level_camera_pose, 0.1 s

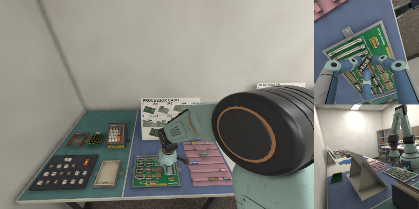R 52 624 325, 1 100 -1, -81 0 -58, 24, tips 0 -20 146, 17 11 146, -17 10 146. Base. Camera 690, 0 56 83, 100 0 0
R513656331501600499419500442024t500500500i500500500m500500500 B500500500

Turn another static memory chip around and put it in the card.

R498656328500600499449499414021t500502499i500499500m501499499
